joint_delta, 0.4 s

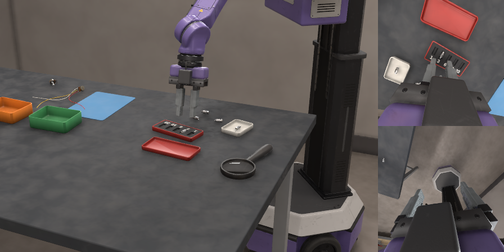R joints 142 6 62 90 116 92 -143, 422 40 309, 0 0 -100, 0 -100 0, 94. L joints 108 -2 -43 68 60 -51 29, 604 496 61, 14 22 -97, 85 -52 0, 26. Torso joints 715. Camera 943 1837 628, -23 -89 -40, -97 25 0

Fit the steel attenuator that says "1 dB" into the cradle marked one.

R500501500501500498501500 L510359456617531424938500
